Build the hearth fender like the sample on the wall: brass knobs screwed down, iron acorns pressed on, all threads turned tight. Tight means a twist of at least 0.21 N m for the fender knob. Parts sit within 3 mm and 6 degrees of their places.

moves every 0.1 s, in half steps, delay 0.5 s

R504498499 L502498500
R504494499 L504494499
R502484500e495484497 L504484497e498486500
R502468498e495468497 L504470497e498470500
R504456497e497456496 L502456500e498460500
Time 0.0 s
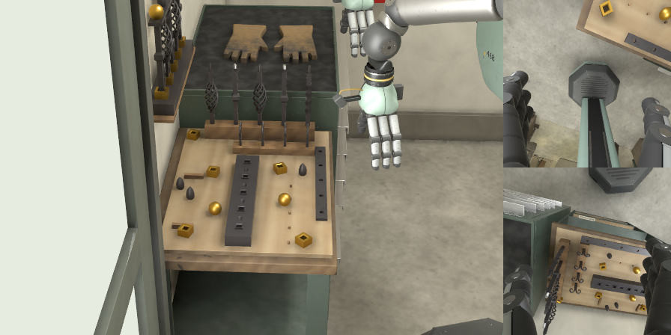C532 R561713732500600500522500403126t500425645i523574647m500574647r477574647e611625789 L562728626499600500477500597126t500576645i523426647m500426647r477426647e615630578

R504448499e501454496 L504448499e500456502
R504448499e499454496 L502448498e500456502
R504454499e495456497 L502454500e498460500
R502456498e495456497 L502456500e498460500
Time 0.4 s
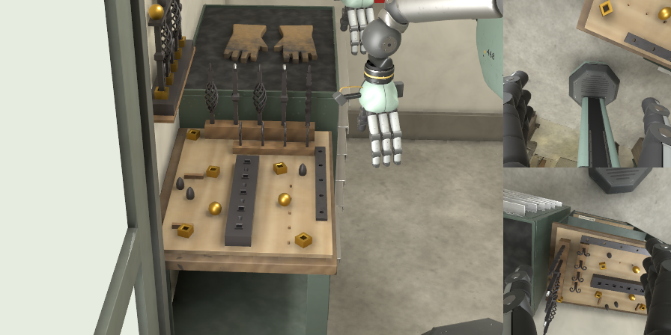C532 R561710732500600500522500403126t500425645i523574647m500574647r477574647e611622789 L562724626500600500477500597126t500576645i523426647m500426647r477426647e615626578

R502458498e495458497 L502460498e498460502
R504460499e495460497 L502462498e498460502
R504460499e496460499 L504460499e496462501
R504458499e495458497 L504458499e496460501
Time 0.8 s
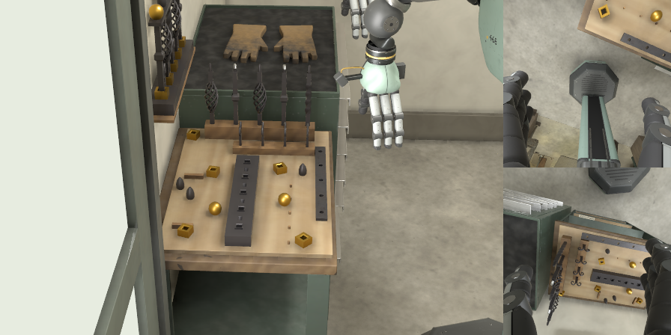C532 R561700733500600500522500403126t500425645i523574647m500574647r477574647e612615789 L562715626499600500477500597126t500576645i523426647m500426647r477426647e615619578

R504458497e495456497 L504458499e496460501
R504464497e493460497 L504464499e494462501
R502476500e492468499 L504476499e494472501
L502492498
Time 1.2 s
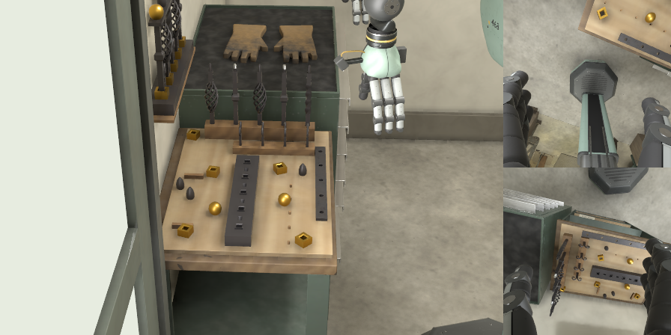C532 R561691733500600500522500403126t500425645i523574647m500574647r477574647e612606789 L562706626500600500477500597126t500576645i523426647m500426647r477426647e615610578

L502498498
hold
hold
hold
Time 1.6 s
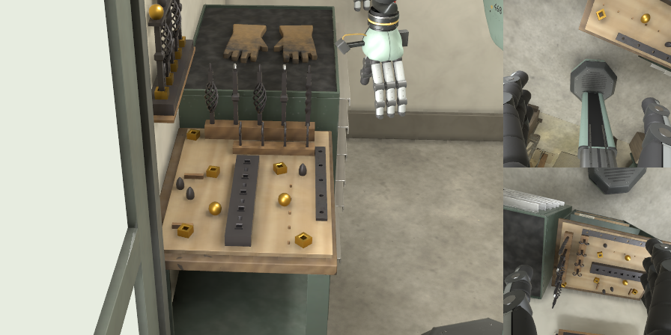C532 R561683732500600500522500403126t500425645i523574647m500574647r477574647e611595789 L562698626499600500477500597126t500576645i523426647m500426647r477426647e615600578

B501501499
B507506495
B516514487
R499498492 B526523479
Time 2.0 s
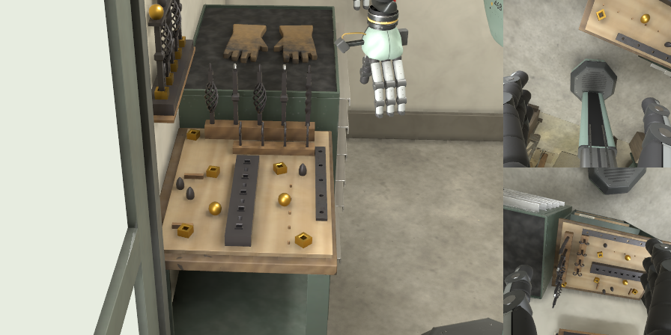C532 R561683733500600500522500403126t500425645i523574647m500574647r477574647e611595789 L562698626500600500477500597126t500576645i523426647m500426647r477426647e615599578

B535531472
B541536468
B545539464
B548541462
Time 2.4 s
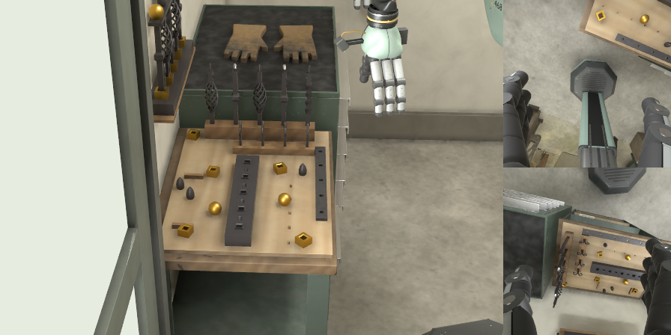C532 R561683733500600500521500402126t500425645i523574647m500574647r477574647e611595788 L561697626499600499478501598126t500576645i523426647m500426647r477426647e613599577

B547540462
B544538464
B539534468
B533528474
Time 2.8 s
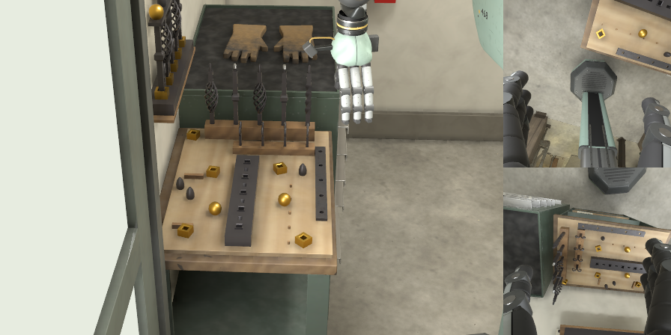C532 R553683724500600500513500401126t500425645i523574647m500574647r477574647e608595777 L543698618500600500487500599126t500576645i523426647m500426647r477426647e595600566

B524521481
B514513488
hold
hold
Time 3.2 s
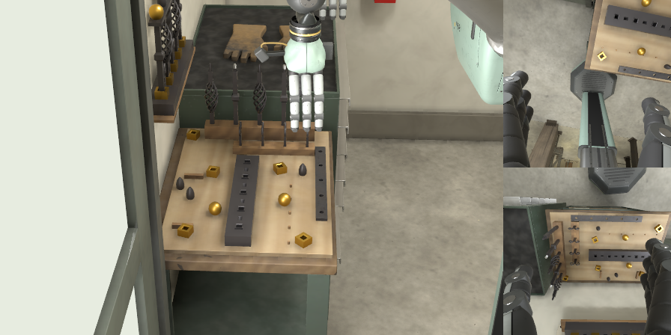C532 R541683715500600500500500400126t500425645i523574647m500574647r477574647e603595760 L519698611500600500499500600126t500576645i523426647m500426647r477426647e560599553

hold
hold
hold
hold
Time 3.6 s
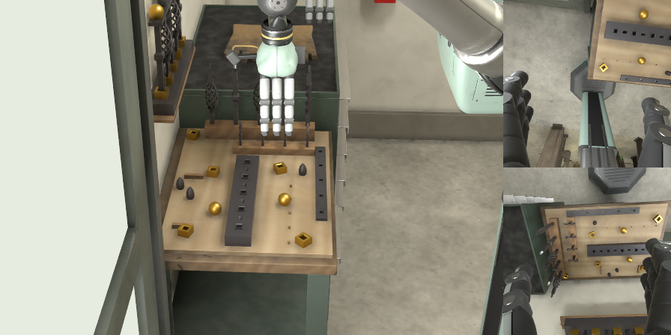C532 R537683712500600501496501400126t500425645i523574647m500574647r477574647e601595755 L510698609500600500503500600126t500576645i523426647m500426647r477426647e550599549

hold
hold
hold
hold
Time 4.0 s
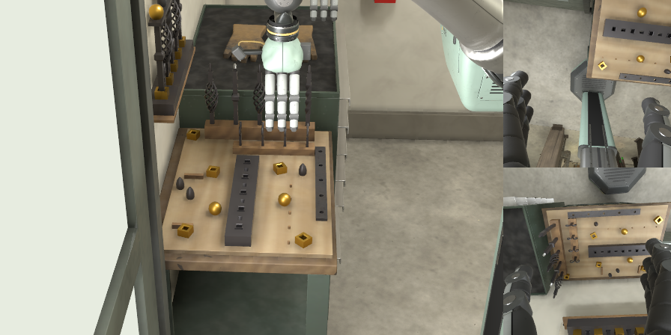C532 R539683714500600500496500400126t500425645i523574647m500574647r477574647e601595755 L512697611499600499503501600126t500576645i523426647m500426647r477426647e550599550

hold
R500500500
R498498501500502500500
R500496504498504501500
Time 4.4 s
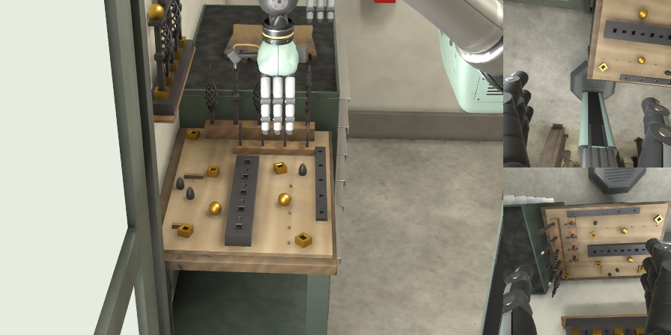C532 R538683713500600500496500400126t500425645i523574647m500574647r477574647e601595755 L511698610500600500503500600126t500576645i523426647m500426647r477426647e550599550

R504496509497506503500
R506496515497506503500e517506510
R508496518495506504500e521504508
R507496521495508504500e523510512
